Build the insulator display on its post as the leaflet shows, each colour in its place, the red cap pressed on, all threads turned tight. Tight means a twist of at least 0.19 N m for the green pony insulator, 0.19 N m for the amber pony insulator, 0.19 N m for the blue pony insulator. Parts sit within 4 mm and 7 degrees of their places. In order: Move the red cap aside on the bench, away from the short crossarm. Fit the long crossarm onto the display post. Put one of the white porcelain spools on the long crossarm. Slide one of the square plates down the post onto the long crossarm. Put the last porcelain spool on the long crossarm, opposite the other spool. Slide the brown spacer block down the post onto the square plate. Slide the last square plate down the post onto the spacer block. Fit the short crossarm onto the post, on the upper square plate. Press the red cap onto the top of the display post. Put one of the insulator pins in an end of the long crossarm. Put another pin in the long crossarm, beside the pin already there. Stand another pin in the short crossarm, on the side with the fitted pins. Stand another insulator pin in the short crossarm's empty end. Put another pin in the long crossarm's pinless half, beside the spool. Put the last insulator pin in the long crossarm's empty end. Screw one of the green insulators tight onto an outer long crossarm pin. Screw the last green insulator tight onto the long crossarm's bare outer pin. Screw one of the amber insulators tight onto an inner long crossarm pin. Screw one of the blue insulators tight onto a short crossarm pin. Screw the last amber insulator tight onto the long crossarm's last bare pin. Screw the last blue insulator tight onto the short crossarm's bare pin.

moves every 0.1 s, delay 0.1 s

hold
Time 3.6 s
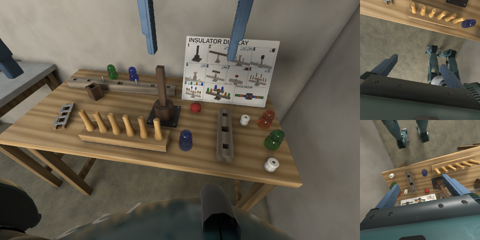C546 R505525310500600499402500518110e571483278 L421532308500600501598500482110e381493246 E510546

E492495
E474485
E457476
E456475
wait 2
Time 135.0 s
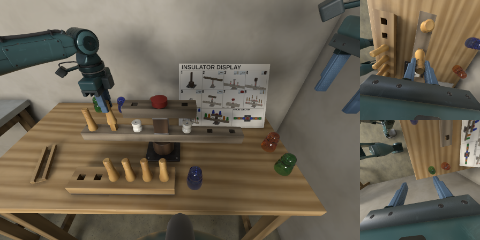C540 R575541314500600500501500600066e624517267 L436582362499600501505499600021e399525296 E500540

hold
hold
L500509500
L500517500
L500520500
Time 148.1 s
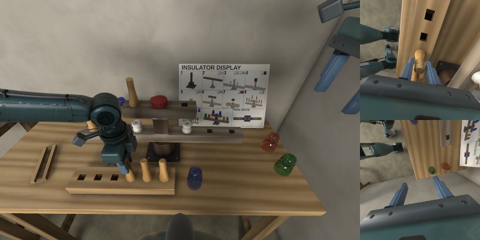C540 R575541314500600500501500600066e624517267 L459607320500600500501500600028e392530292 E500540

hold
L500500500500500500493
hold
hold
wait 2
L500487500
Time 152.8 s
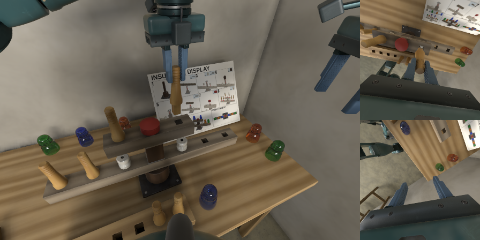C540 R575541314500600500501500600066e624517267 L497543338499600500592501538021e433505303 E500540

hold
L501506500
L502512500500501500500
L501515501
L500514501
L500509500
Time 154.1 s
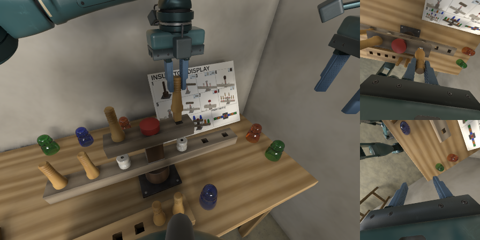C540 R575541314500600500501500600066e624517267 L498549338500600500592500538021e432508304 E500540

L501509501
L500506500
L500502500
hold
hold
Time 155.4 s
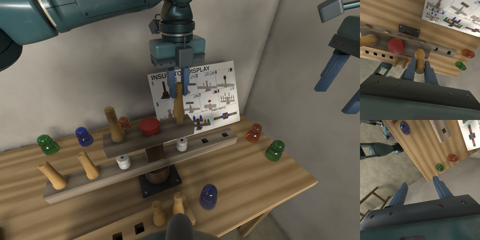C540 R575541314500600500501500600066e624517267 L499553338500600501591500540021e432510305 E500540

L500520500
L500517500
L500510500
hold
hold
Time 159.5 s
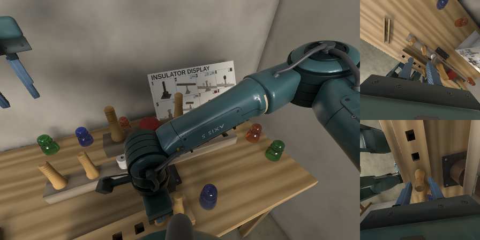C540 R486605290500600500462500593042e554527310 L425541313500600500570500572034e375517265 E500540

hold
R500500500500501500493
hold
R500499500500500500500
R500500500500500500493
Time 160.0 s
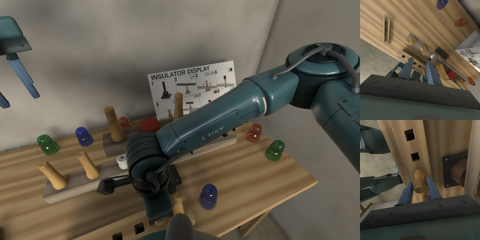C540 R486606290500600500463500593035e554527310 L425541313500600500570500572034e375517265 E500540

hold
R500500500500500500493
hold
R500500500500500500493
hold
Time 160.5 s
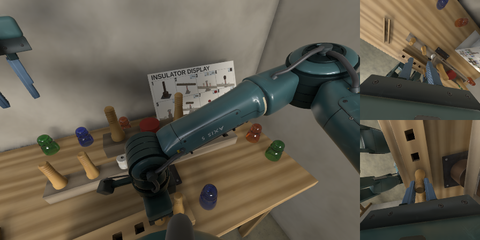C540 R486606290500600500463500593022e554527310 L425541313500600500570500572034e375517265 E500540

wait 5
R500500499
hold
hold
hold
R500488500e501489498
R500473500
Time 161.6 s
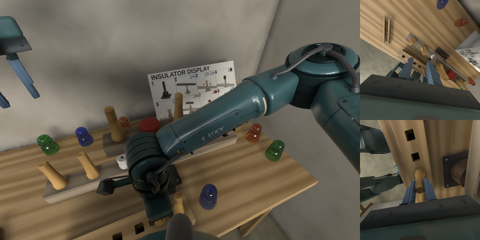C540 R486606289500600500463500593021e554527310 L425541313500600500570500572034e375517265 E500540

R500458500500501500500
R501450500500503500500
R500441501500509500500
R500435500500515500500
R500432501500520499500 L500500500
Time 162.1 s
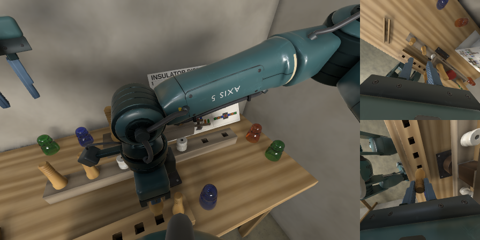C540 R486581289500600500471500596021e558515307 L425541313500600500570500572034e375517265 E500540

R502434504500523499500
R508438513500525500500
R515443525500527500500e520474483
R524456539500528500500e525482486
R530471549500528500500
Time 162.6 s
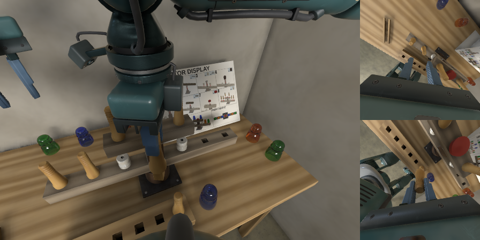C540 R491548296500600500514500599021e564499300 L425541313500600500570500572034e375517265 E500540

R535485556500526500500
R536493558500523500500
R537499558501522500500
R536504558501523499500 L500500500
R536511557501524499500
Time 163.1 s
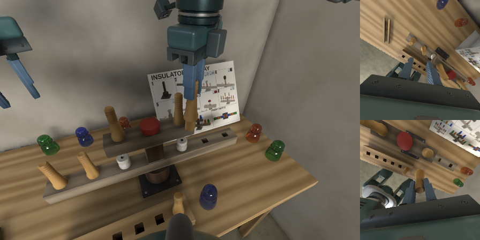C540 R509543325499600500555501583021e577500297 L425541313500600500570500572034e375517265 E500540

R533520554501526500500
R526536542501527500500e507515506
R518551529500526500500e507518507
R509560515500523500500
R503560505500519500500
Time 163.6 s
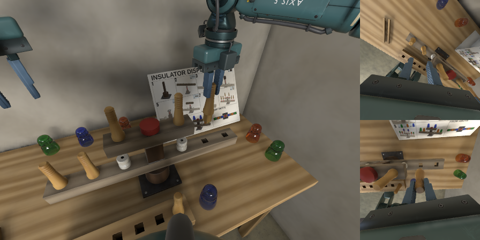C540 R523560346500600499587501549021e582508300 L425541314500600500570500572034e375517265 E500540

R500549500501511500500
R499534499501505500500
R499518499
hold
hold
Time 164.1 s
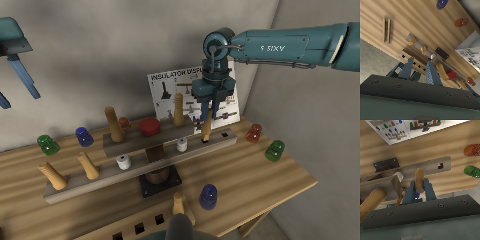C540 R523579347500600500593500536021e584516303 L425541313500600500570500572034e375517265 E500540

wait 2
R500503500499499500500
R499506499499498500500
R499508499
R500507499
hold
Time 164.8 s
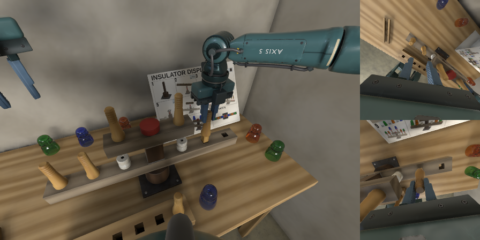C540 R523581346500600499593500538021e583518303 L425541313500600500570500572034e375517265 E500540

R500502500
hold
hold
R500508500
R500517500
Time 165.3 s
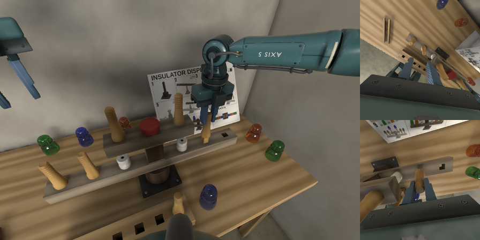C540 R523582346500600500593500538021e584518304 L425541314500600500570500572034e375517265 E500540

R500520500
R500516500
R500509499
hold
R500500500
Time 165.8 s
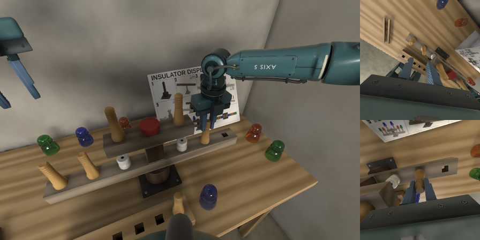C540 R523590346500600500593500538021e584522305 L425541314500600500570500572034e375517265 E500540

hold
R500500500500500500513
hold
hold
hold
R500497500
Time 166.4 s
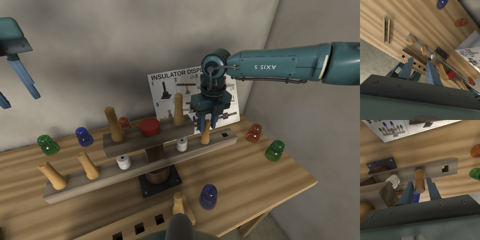C540 R523590346500600500593500538034e584522305 L425541314500600500570500572034e375517265 E500540

R500484500
R502471497500498500504
R510469481500487500500
R518476461500474500503e531485480
R519487445500464500500e536490477
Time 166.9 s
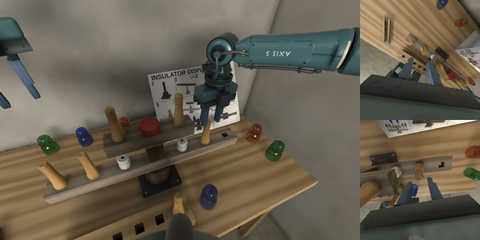C540 R526579341500600500587500548041e587518302 L425541313500600500570500572034e376517265 E500540

R512496437499459500500e533496479
R501500441499462500500
R491501449499467500500
R483502455499470499500
R477504458499469500500
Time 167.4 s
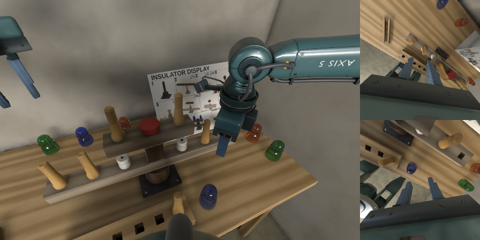C540 R527577313500600500541500591041e599515294 L425541314500600500570500572034e375517265 E500540

R465510460500464500500
R454516463500459500500e455500524
R448521471500459500500
R450524480499464500500
R466527489499477501500
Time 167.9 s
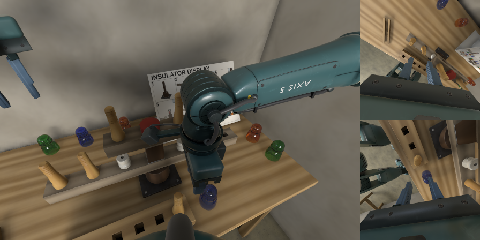C540 R506584295501600500476500597041e582515303 L425541314500600500570500572034e376517265 E500540

R484527495500490501500
R496518499
hold
hold
R501500501500500500500
hold
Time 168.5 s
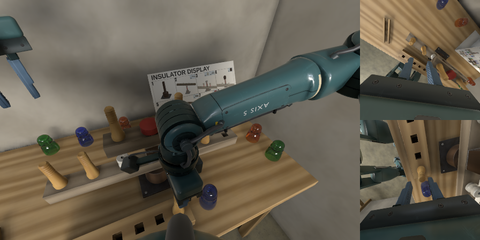C540 R500593293500600500461500592041e571521308 L425541314500600500570500572034e375517265 E500540

R500500500
R500501500
R500509503500501500500
R501518505500502500500
R500524504
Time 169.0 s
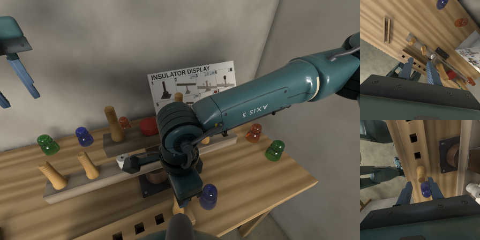C540 R500595294500600500462500593041e571521308 L425541314500600500570500572034e375517265 E500540

R500525501
R500522500
R500516500
R500508500
hold
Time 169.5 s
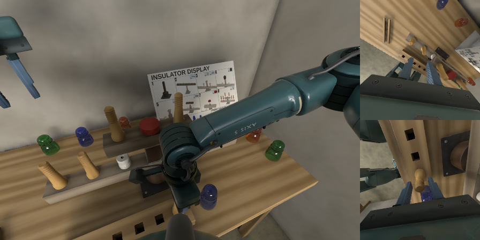C540 R500606295500600500463500593041e569528310 L425541313500600500570500572034e375517265 E500540

hold
R500500500500500500493
hold
R500500500500500500493
R500500499500500500493
R500500499500500500493
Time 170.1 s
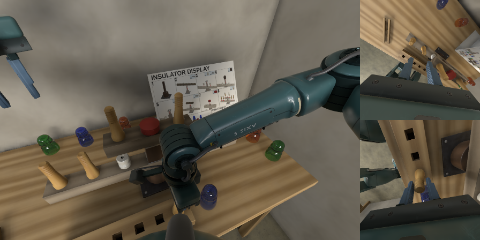C540 R500606295500600500463500593031e569528310 L425541314500600500570500572034e375517265 E500540

R500500500500500500493
R500500500500500500493
hold
hold
R500500500500500500493
R500500500500500500504
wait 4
R500488500e501490498
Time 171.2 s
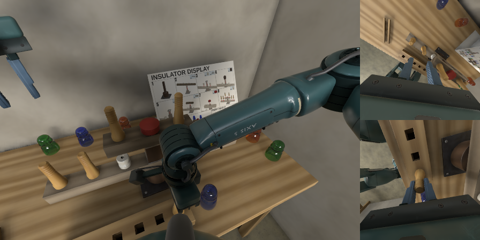C540 R500606295500600500463500593021e569528310 L425541314500600500570500572034e375517265 E500540

R500475501e502482496
R500463502
R503458504500503500500
R513457517500514500500
R523460532500526500500
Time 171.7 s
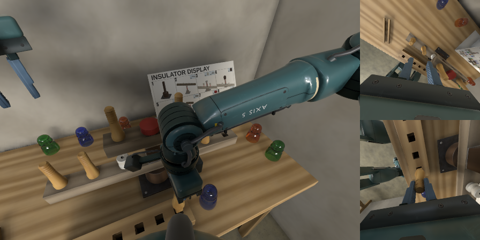C540 R500593295500600500464500593021e572520308 L425541314500600500570500572034e375517265 E500540

R530466542499534500500
R532471546499537500500
R534477548500538500500
R535482550501538499500e521494488
R537489550500538499500e516495490
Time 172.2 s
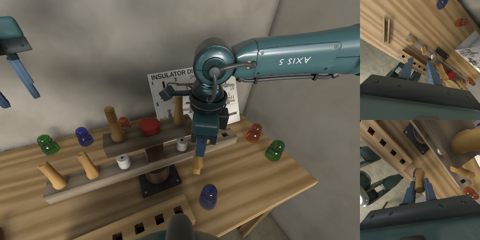C540 R515576316499600499521501598021e588514300 L425541314500600500570500572034e375517265 E500540

R537493551500538499500
R537496551501538500500
R536499551501537500500
R535502549501534500500
R531504543500530499500
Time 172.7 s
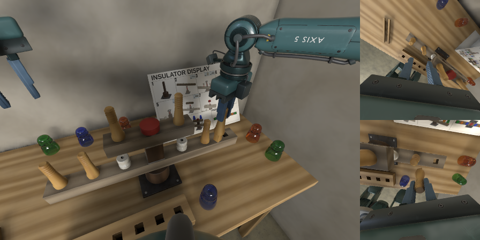C540 R534572342499600499578501562021e594514297 L425541314500600500570500572034e375517265 E500540

R520512528501520499500
R508519512501509499500
R501516503
hold
hold
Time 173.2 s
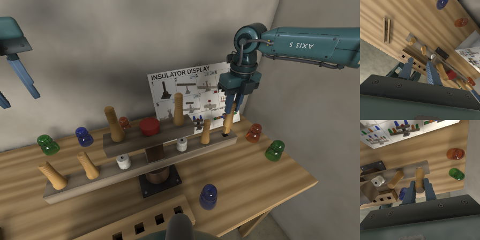C540 R543578354500600500593500536021e593518299 L425541313500600500570500572034e375517265 E500540

hold
R500504499500500501500
R499508498
R500510498
R500509499
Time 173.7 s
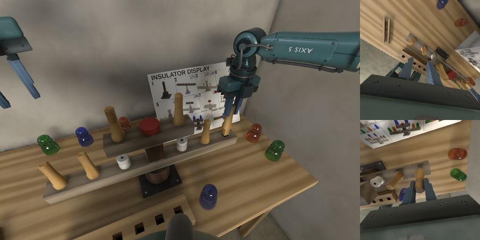C540 R543580353500600500593500536021e594519299 L425541314500600500570500572034e375517265 E500540

R500506500
hold
hold
hold
R499508500
R500517499
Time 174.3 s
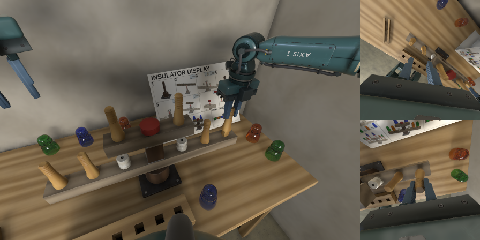C540 R543583353500600500593500536021e594520299 L425541314500600500570500572034e375517265 E500540

R500520499
R500515500e499504502
R500509500e498502502
Re499501501
hold
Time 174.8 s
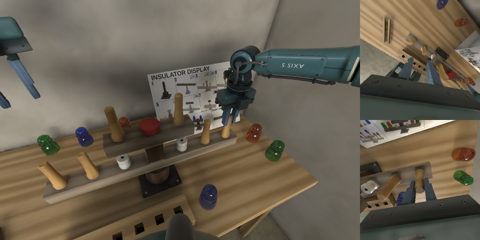C540 R543590353500600500593500536021e594523300 L425541314500600500570500572034e375517265 E500540

hold
R500501500499500500513
hold
hold
hold
R500491500
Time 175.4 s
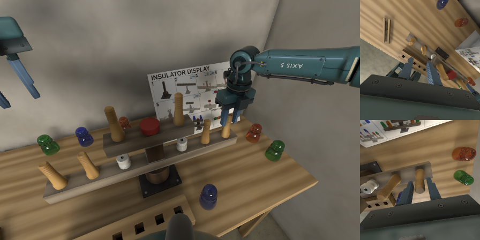C540 R543590353500600499593500536034e594523300 L425541313500600500570500572034e375517265 E500540

R500476500
R508465500501496500514
R523462498500488500500
R539467497500480500527
R551477496500475500500
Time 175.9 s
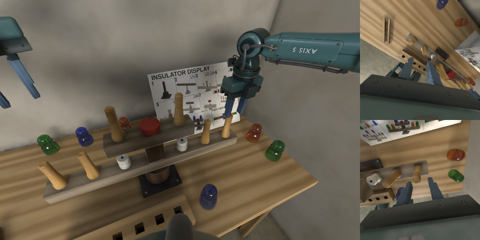C540 R547578353500600500590500543045e597519297 L425541314500600500570500572034e376517265 E500540

R553487496500474500510e529500477
R547494497500477499500e523501480
R543504497500477499500e520505483
R545516497500474499500
R546531497500470500500
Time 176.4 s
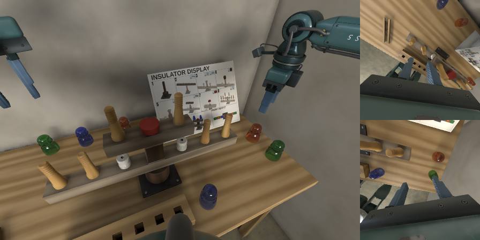C540 R571572351500600500565500576064e610519287 L425541313500600500570500572034e375517265 E500540

R544545497500468500500
R538553497500467499500
R532555497500469499500
R523549498501476499500
R513540499501487500500
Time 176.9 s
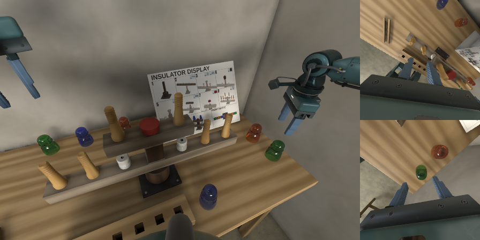C540 R592594349500600499515501599064e619530280 L425541314500600500570500572034e375517265 E500540

R504526500500495500500
R500512500
hold
R500499500
hold
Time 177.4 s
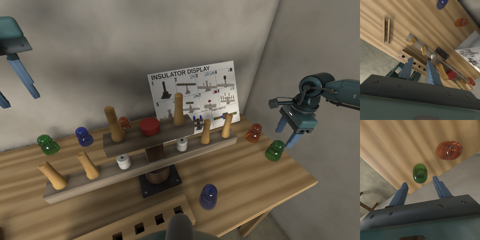C540 R596606349500600500503500600064e619535280 L425541314500600500570500572034e375517265 E500540

hold
R500510500
R501520500e498504503
R501528500e497505504
R500527501e497508504
R499523500e497508504
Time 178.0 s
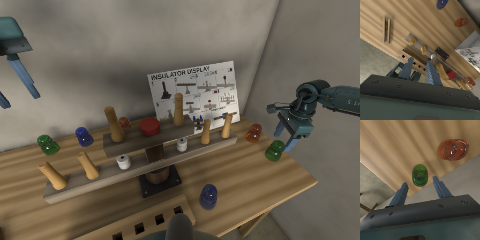C540 R596613349500600500503500600064e619537281 L425541314500600500570500572034e375517265 E500540

R500517500e498507503
R500509500
R500503500
hold
R500499500501500500460
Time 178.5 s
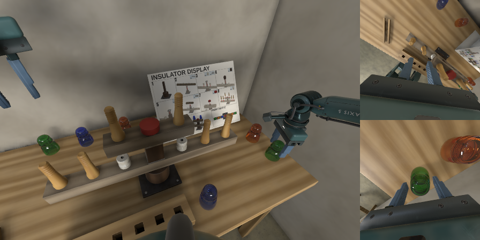C540 R596620349500600500503500600064e618539282 L425541313500600500570500572034e375517265 E500540

R500500500501500500460
R500500500500500500460
R500500500500500500460
R500500500500500500460
R500500500500500500490
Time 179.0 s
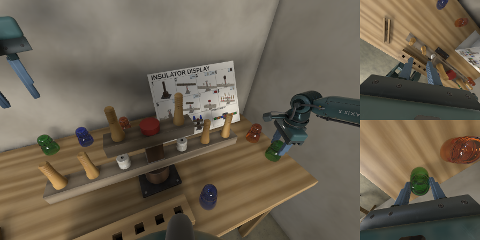C540 R596620349500600500503500600047e618539282 L425541314500600500570500572034e375517265 E500540

R500500500500500500490
R500500500500500500490
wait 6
R500484500
R498467500500497500500
R490449502500483500500
R481440502500469500500
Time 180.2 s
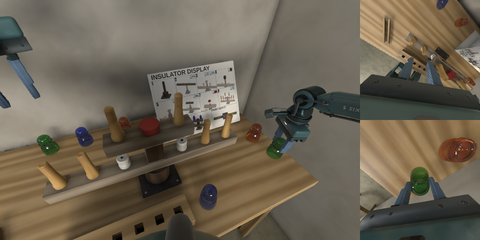C540 R596614349500600500502500600046e619537281 L425541313500600500570500572034e375517265 E500540

R475435502500460499500
R473435502500456499500e492475505
R471437502500455500500e489476508
R469439503500454500500e485476511
R464445503500452499500e481478514
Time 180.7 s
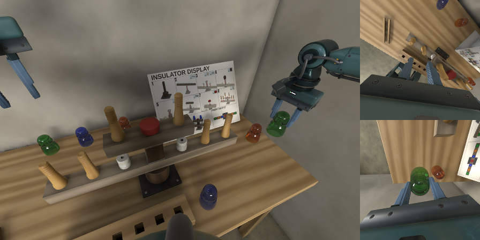C540 R584582350500600500438500578046e616526282 L425541313500600500570500572034e375517265 E500540

R458452504500451499500e476480518
R449465504500452500500e472484521
R442478505500453500500
R438490505500455499500
R442499504500460499500
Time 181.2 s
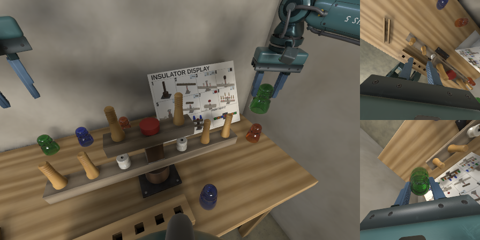C540 R560561352500600500400500504046e603517292 L425541314500600500570500572034e375517265 E500540

R460512502500473500500
R482520501500488501500
R496516500500497501500
hold
hold
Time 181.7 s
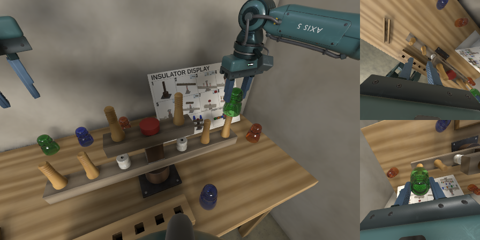C540 R543566353500600500407500464046e593519299 L425541313500600500570500572034e375517265 E500540

R500499500
R501501501
R500506502499500501500
R500513503498500501500
R499520502
